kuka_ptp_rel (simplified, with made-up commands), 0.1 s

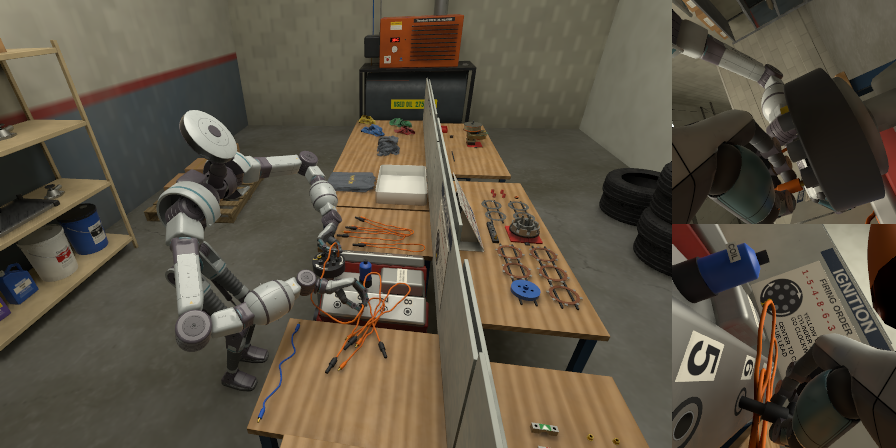R joints 62 56 -58 115 -9 -44 36, 778 -231 92, 69 -26 -68, 65 62 43, 12, tips 21 38 154, 34 72 156, 10 68 155. L joints 98 57 -103 115 27 28 -40, 634 4 180, 71 -70 -9, 69 71 -16, 7, tips 20 -45 153, 33 -73 155, 9 -73 155. Torso joints 457. Base. Camera 929 -1317 1148, -19 83 -52, 98 19 -4

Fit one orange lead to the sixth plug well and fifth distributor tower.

R: PTP_REL {A1 -0.08, A2 -0.04, A3 0.02, A4 -0.02, A5 -0.03, A6 0.02, A7 0.04}
R: GRIP(0.0)
L: GRIP(0.0)
